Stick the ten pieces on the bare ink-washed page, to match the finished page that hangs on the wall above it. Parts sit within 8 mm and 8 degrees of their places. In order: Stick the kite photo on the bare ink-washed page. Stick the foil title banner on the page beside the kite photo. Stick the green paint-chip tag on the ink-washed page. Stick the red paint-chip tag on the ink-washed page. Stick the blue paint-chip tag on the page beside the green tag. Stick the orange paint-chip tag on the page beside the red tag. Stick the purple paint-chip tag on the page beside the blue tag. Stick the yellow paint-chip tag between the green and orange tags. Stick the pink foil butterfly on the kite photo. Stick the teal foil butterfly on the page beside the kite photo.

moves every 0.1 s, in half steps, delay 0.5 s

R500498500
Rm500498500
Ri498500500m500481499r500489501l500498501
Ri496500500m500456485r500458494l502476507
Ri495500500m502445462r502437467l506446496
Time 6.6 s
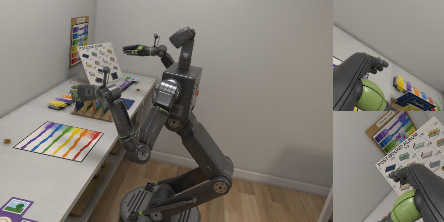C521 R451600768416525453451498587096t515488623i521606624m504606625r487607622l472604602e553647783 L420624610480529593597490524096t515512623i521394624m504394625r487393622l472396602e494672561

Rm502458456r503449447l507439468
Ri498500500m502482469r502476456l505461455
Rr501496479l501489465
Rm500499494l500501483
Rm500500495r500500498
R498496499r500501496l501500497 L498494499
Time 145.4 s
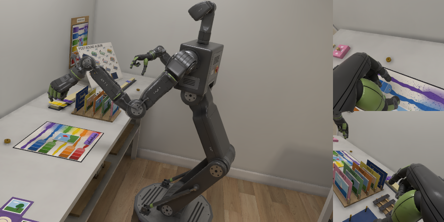C521 R472622744477582447416456468050t515502624i515591625m506544574r490540566l479539560e561639773 L391634597483596522578499562019t515477624i515430626m507456575r490460566l479461559e483631592

B505482473
hold
hold
hold
hold
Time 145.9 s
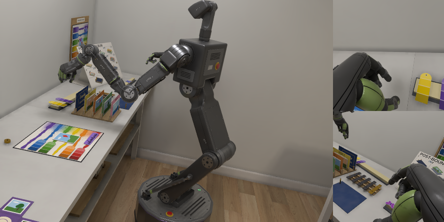C521 R497623790464581454411455489050t515502624i515591625m506544574r490540566l479539560e593639796 L384633667489596525591500541019t515477624i515430626m507456575r490460566l479461559e470631642

hold
hold
hold
hold
hold
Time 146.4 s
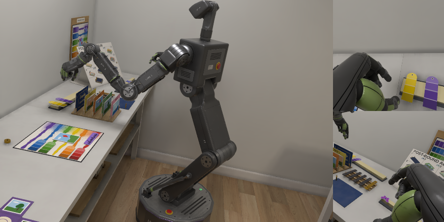C521 R498622791464582455411455490050t515502624i515591625m506544574r490540566l479539560e595639797 L383634670489596525592500540019t515477624i515430626m507456575r490460566l479461559e470631645

L494500515500486500500
L488504535500470500500
L486510546500464500500
L488514543500464500500
L490520537500464500500
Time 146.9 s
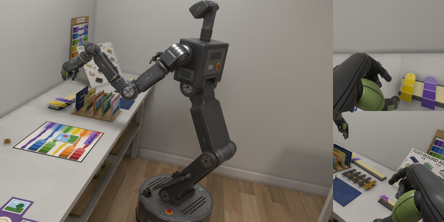C521 R499623792464581455411455491050t515502624i515591625m506544574r490540566l479539560e595639797 L383633671489596525592500540019t515477624i515430626m507456575r490460566l479461559e470631646

L490526532500464500500
L490534529500464500500
L491538528500464500500
L492544526500464500500
L494550523500464500500
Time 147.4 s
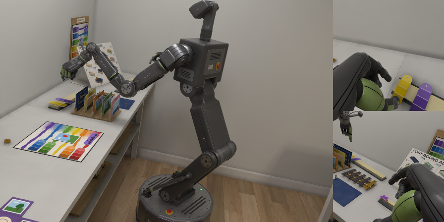C521 R499623792464581455411455491050t515502624i515591625m506544574r490540566l479539560e595639797 L380636680483596521578500563019t515477624i515430626m507456575r490460566l479461559e467630656

L497558519500464500500
R503498499 L497562515500464500500
L498560511500468500500
L500552507500474500500
L503530502500484500500
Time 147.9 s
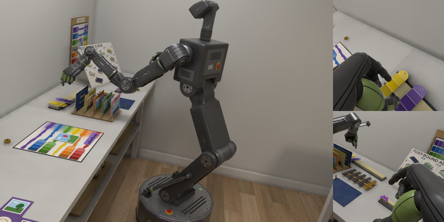C521 R499623792464581455411455491050t515502624i515591625m506544574r490540566l479539560e595639797 L377647688477596514552500585019t515477624i515430626m507456575r490460566l479461559e466629670

L503508499
hold
hold
L493514507502502501500
L487530513504502501500
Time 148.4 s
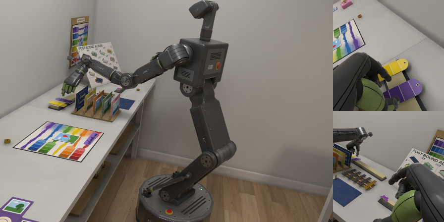C521 R499623792464581455411455491050t515502624i515591625m506544574r490540566l479539560e595639797 L375663691473596507526500597019t515477624i515430626m507456575r490460566l479461559e465625681

L490532508503502499500
L497524501
L502516494
L504512493
L504506493
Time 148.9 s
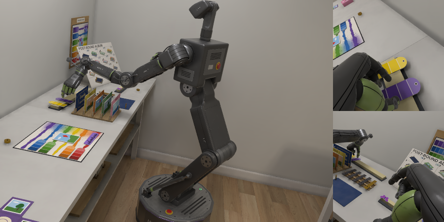C521 R499623792464581455411455491050t515502624i515591625m506544574r490540566l479539560e595639797 L374665692473596508526500597019t515477624i515430626m507456575r490460566l479461559e465624681

hold
Li499499500
Li499498500
L503502499t500495500i499505500
L503500499
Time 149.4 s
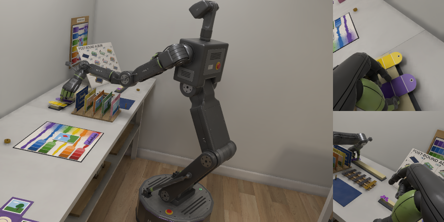C521 R499623792464581455411455491050t515502624i515591625m506544574r490540566l479539560e595639797 L373671692473596509527499596018t515477624i516431626m507456575r490460566l479461559e464623682

L504496501t500495500i500505500
L503496502t500495500i501507500
Lt500496500i501507500
Lt500496500i500502499
Lt500497499i501507498
Lt501491497i502513496m500500497r500500498l500500499
Lt501485495i503520494r500500497l501500497
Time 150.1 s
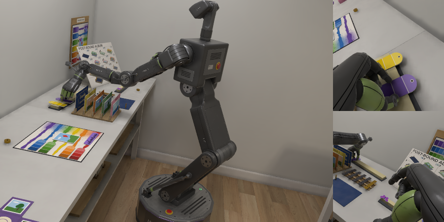C521 R499623792464581455411455491050t515502624i515591625m506544574r490540566l479539560e595639797 L373670692473596508527499596012t515472624i515434626m507456575r490460566l479461559e464623682

Lt502483494i504521493m500500497
Li503521493m500500497r500500497
Lm500500497r500500497l500500498
Lt501485495i502518494m500500497l500500498
Lt500492498i501511497m500500497r500500497l500499498
L502492497t500491498i502512497m500500497l501499498
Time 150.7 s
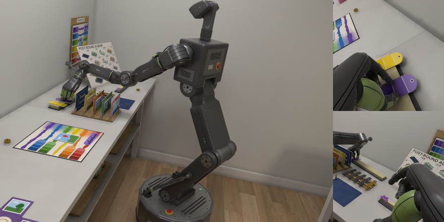C521 R499623792464581455411455491050t515502624i515591625m506544574r490540566l479539560e595639797 L373670692473596508526499596010t515470624i515435626m507456572r490460564l479461557e464623682

L502486497t500492498i501511497m500500497r500499497l500499498
L501476498m500500497l500499498
L503466499500502500500
L503448495499510502500r499499499l500499499
L505434486499520502500
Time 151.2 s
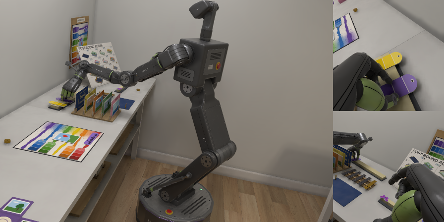C521 R499623792464581455411455491050t515502624i515591625m506544574r490540566l479539560e595639797 L373670692474596509527499596011t515471624i515436626m507456568r490460560l479460554e464623682

L506422473499528502500
L509416462499532502500e501514445
L511420452499534502500t501490497i502510497m500499499r500499499
L512428443500536500500t501488497i502512496
L515440435500536500500t501486497i502514496l500500499
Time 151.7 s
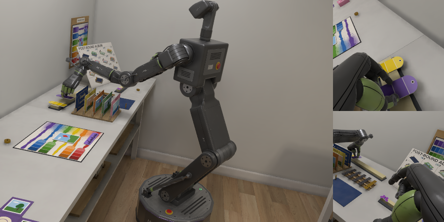C521 R499623792464581455411455491050t515502624i515591625m506544574r490540566l479539560e595639797 L373663692474596509530499596011t515472625i515437626m507456564r490459558l479459552e464624681

L518448427499536502500t500490498i501509498r500499499
L519460419499536502500
L519466411500534500500
L521476408500532500500l501500501
L521486413500530500500t501490497i501510496
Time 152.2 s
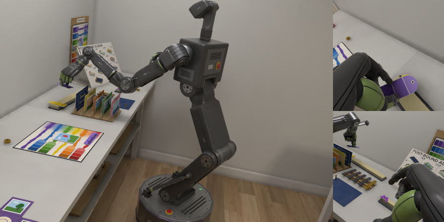C521 R499623792464581455411455491050t515502624i515591625m506544574r490540566l479539560e595639797 L376642680477596517559500581012t515472625i515437626m507455563r490458557l478458552e466629662

L513492446499518502500
Lt501488497i502512496
L503498502500500500500t501486496i502514496
Lt501490498i501509498l500500499
hold
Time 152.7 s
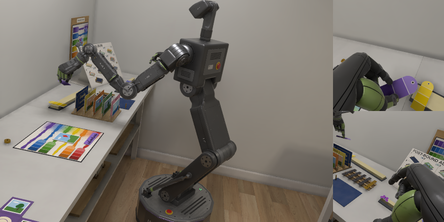C521 R499623792464581455411455491050t515502624i515591625m506544574r490540566l479539560e595639797 L381634657484596523581500559011t514472625i515437626m507455563r490457556l478458551e471630642

B498506500
Ll500500501 B494517500
L501498496 B490529500
B487539500
B484548501
